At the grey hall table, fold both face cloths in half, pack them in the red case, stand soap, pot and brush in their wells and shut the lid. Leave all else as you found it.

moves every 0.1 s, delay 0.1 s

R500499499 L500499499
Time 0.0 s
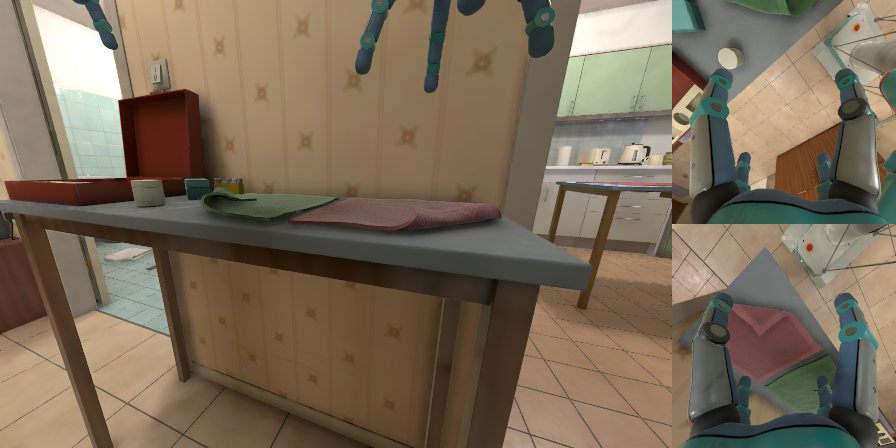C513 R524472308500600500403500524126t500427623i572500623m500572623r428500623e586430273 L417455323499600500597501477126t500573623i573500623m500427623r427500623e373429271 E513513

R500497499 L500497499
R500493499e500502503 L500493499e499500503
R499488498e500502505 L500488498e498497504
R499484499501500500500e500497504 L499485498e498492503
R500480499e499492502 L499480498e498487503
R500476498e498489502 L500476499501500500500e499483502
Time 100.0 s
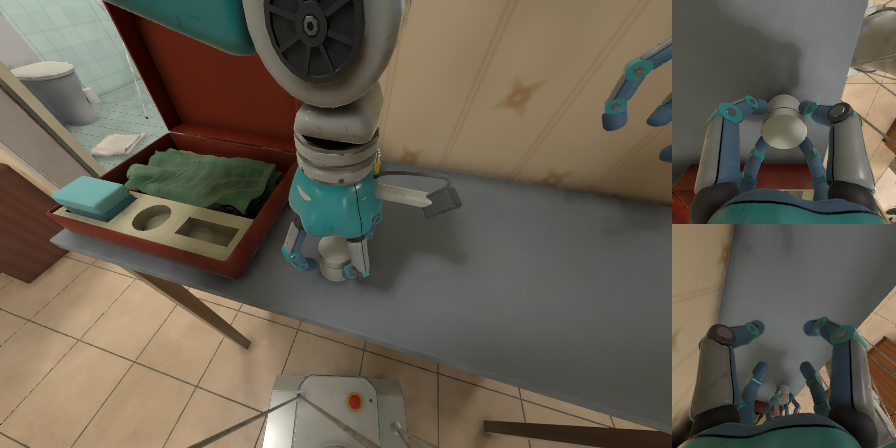C550 R576524300500600499441499419060t500463624i536500623m500537623r463500623e635456262 L499556289500600500549500413046t500529624i531500623m500470624r468500623e431482302 E502550

Lt500500499i497500500m500506500r505500500
Li500500499m500501499r505500500
Lr505500500
Lt500496499i495500498m500505498r503500499
Lt500491498i488500497m500513496r509500497
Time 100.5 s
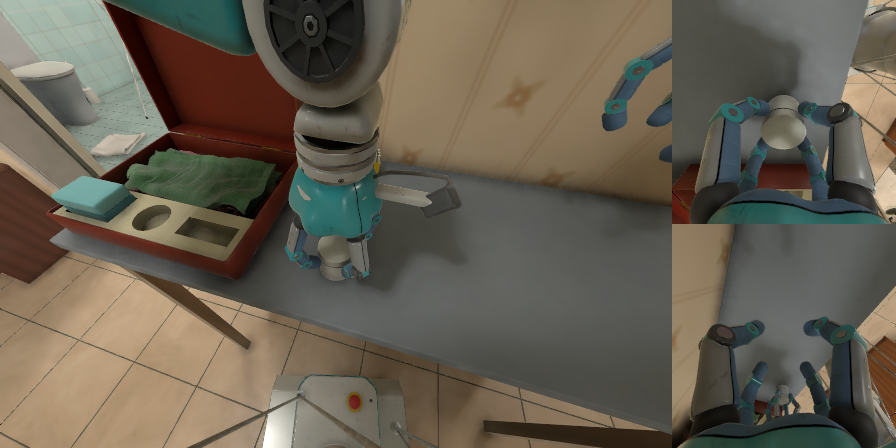C550 R576524300500600499441499419060t500463624i536500623m500537623r463500623e635456262 L499556289500600500549500413044t500529623i530500623m500472623r474500624e431481302 E502550

Lt500488496i482500494m500518494r515500494
Lt500487496i481500494m500519493r517500493
Li482500493r516500493
hold
hold
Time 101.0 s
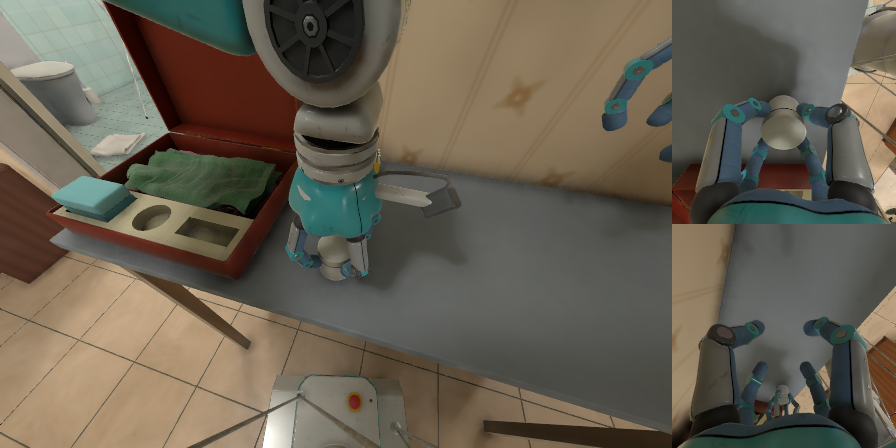C550 R576524300500600499441499419060t500463624i536500623m500537623r463500623e635456262 L499556289500600500549500413040t500527623i528500623m500474623r475500623e431482302 E502550

L500485499t500490496i484500495m500516494r513500495
L500471499t500492497i487500496m500513495r510500496
L497459500
L491454501t500491497i486500495m500514495r511500496
L475462505t500489496i484500494m499516494r513500495
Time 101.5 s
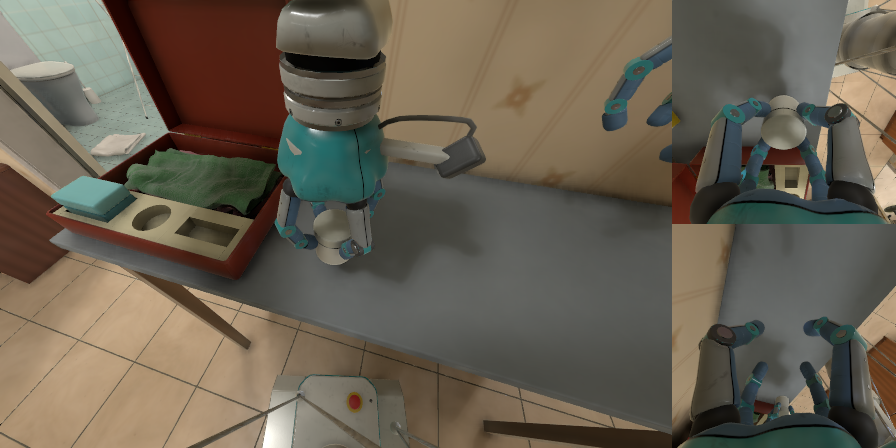C550 R576524300500600499441499419060t500463624i536500623m500537623r463500623e635456262 L498543289500600500549500413040t500527623i528500623m500474623r475500623e430475303 E502550

L460476508t500488495i482500493m499517493r515500494
L451488510m499518493r516500494
L449495510m499518493
L448499510i482500493m499518493
L448499510m499518493r515500494
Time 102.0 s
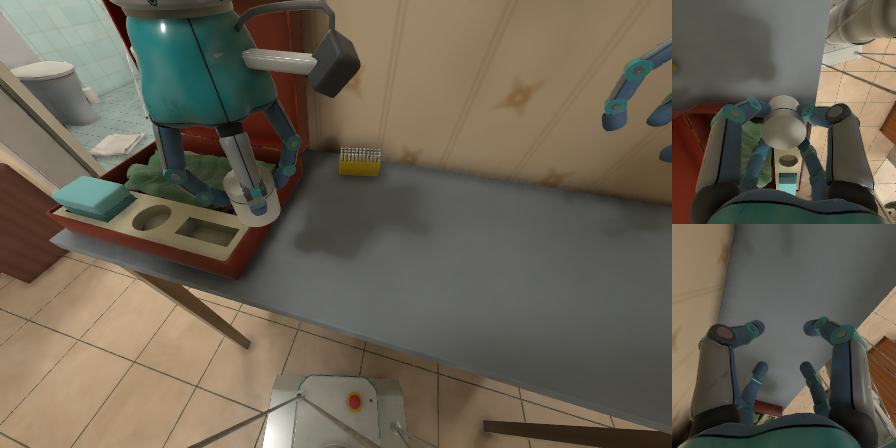C550 R576524300500600499441499419060t500463624i536500623m500537623r463500623e635456262 L475535294500600500549500413040t500527623i528500623m500474623r475500623e408466301 E502550

L448499510
L448499511
L448499511500500500500
L451499510e461488470
L460504507e471492475
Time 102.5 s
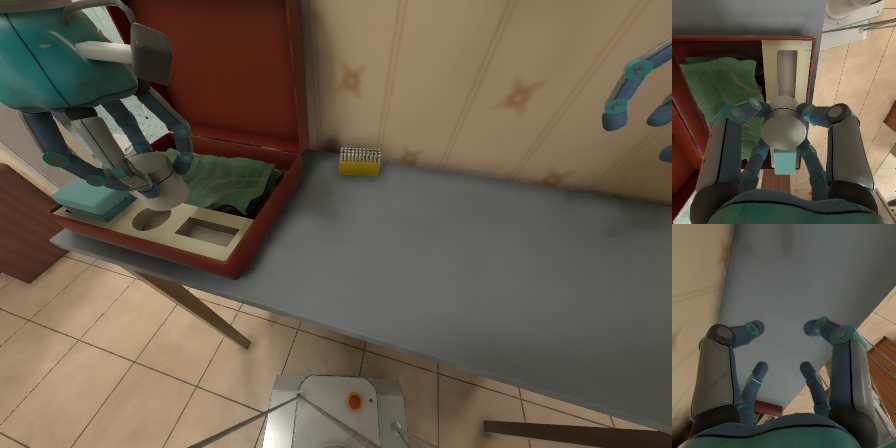C550 R576524300500600499441499419060t500463624i536500623m500537623r463500623e635456262 L447535300500600500549500413040t500527623i528500623m500474623r475500623e381462288 E502550

L470511505m499518493e482499483
L482516503m499518493
L492517502m499518493
L499511500m499518493
Lm499518493
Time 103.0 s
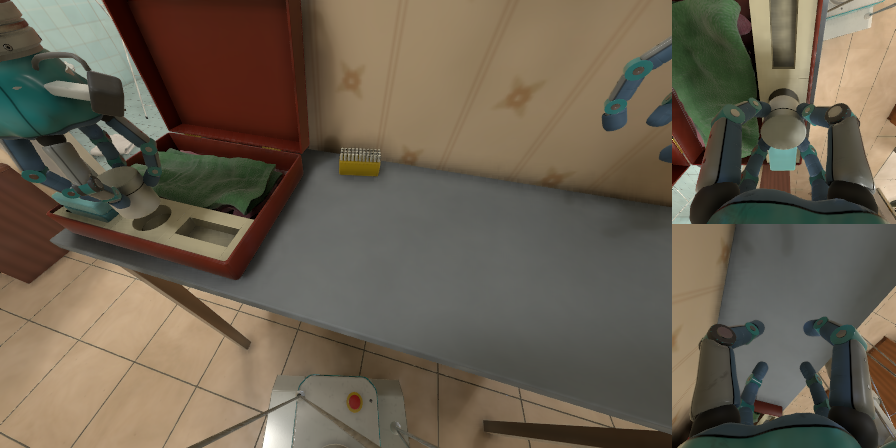C550 R576524300500600499441499419060t500463624i536500623m500537623r463500623e635456262 L436542302500600500549500413040t500527623i528500623m500474623r475500623e372462280 E502550

Lm498518493
L500498499m498518493
Lm498518493
Lm498518493
Lm498518493
L500500499499500499500m498518493
L499502500m498518493
L499504500499500499500m498518493
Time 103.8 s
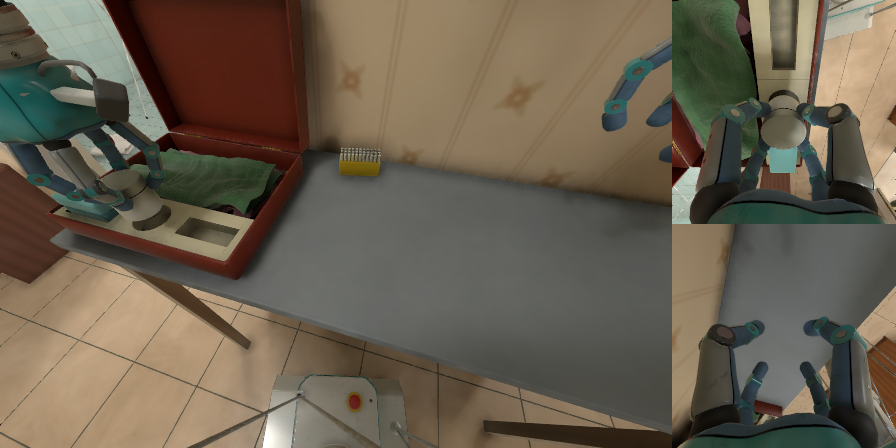C550 R576524300500600499441499419060t500463624i536500623m500537623r463500623e635456262 L436543302500600500549499413040t500527623i528500623m500474623r475500623e372463280 E502550

L500504500m498518493
L501504499m498518493
L500504499i481500493m498519493
L500504499m498519493
L500504499m498518493
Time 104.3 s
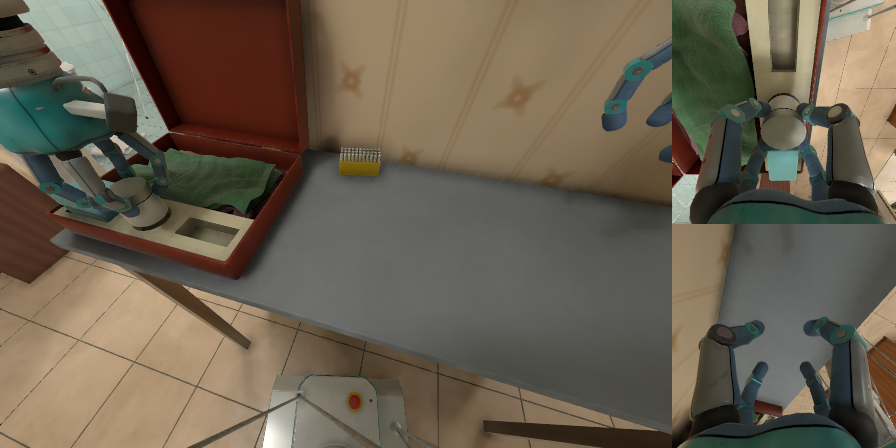C550 R576524300500600499441499419060t500463624i536500623m500537623r463500623e635456262 L436546302501600499549498413040t500527623i528500623m500474623r475500623e372464280 E502550

L500504499t500488495m498518492
L500504500m498518492
L500504500m498519492
L500504499m497518493r514500495
L500504499m497518493
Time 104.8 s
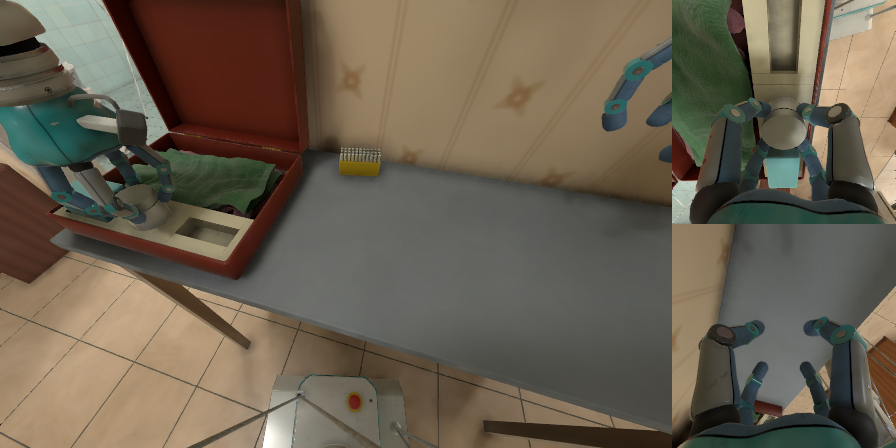C550 R576524300500600499441499419060t500463624i536500623m500537623r463500623e635456262 L436549302501600499549498413039t500527623i528500623m500474623r475500623e373466280 E502550

L500503499m497518493
L500502499m497518492
L500501499m497518492
L500501499m497518492
L500502499m497518493
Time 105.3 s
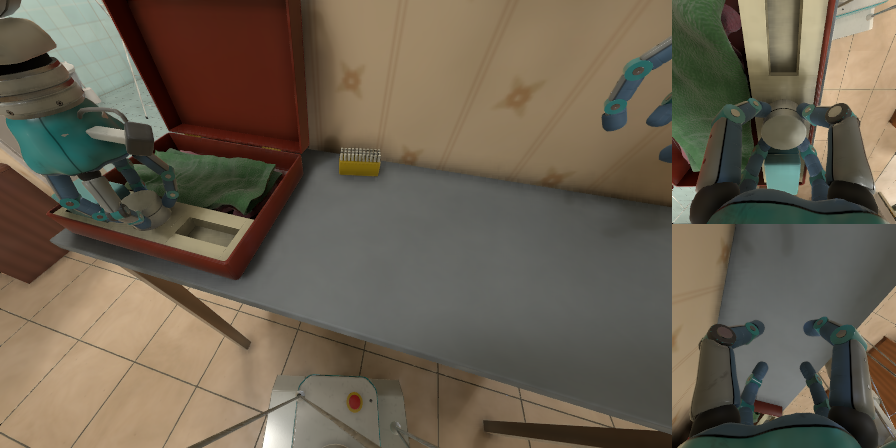C550 R576524300500600499441499419060t500463624i536500623m500537623r463500623e635456262 L436551302501600499549498413039t500527623i527500623m500474623r475500623e373468280 E502550

Lm497518493
Li482500493m497518493
L499499500m497518493
Lm497518493
Lm497518493
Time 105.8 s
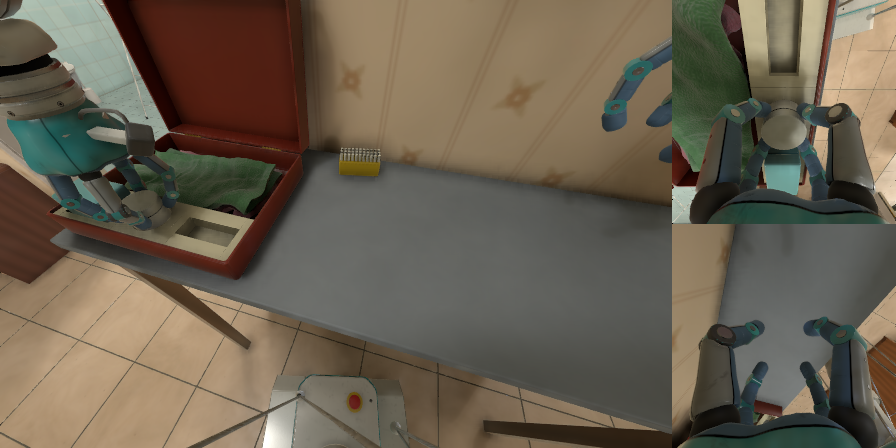C550 R576524300500600499441499419060t500463624i536500623m500537623r463500623e635456262 L436551302501600499549498413039t500527623i527500623m500475623r475500623e373468281 E502550

L500499499m497518493
Lm497518493
Lm497518493
Lt500494498i491500497m498509497r508500498
Lt500501500i499500500m500501500r501500500
Lt500501500i501500500m500499500r499500500
Lt500502500i502500500m500498500r497500500
Lt500503500i503500500m500497500r497500500
hold
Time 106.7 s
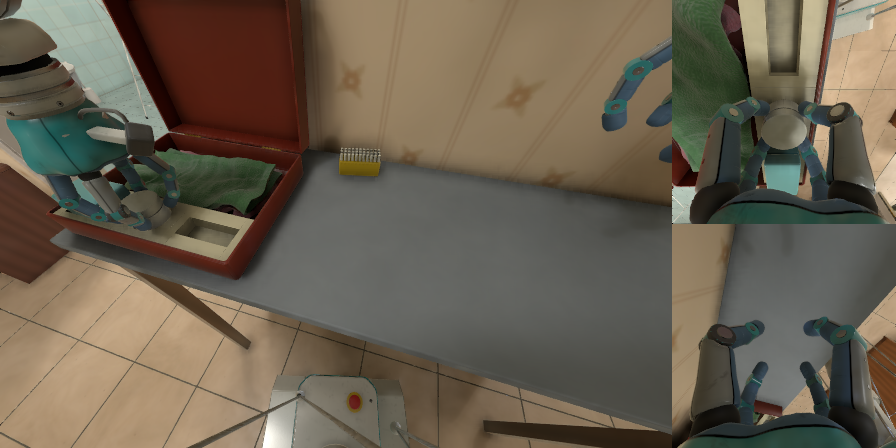C550 R576524300500600499441499419060t500463624i536500623m500537623r463500623e635456262 L436551302501600499549498413044t500530623i530500623m500472623r472500623e373468280 E502550

Lt500501500m500496500r497500500
hold
L500493499t500504500i505500500m500494500r493500500
L500481499t500505500m500495500
L503469501
L508462503501499500500
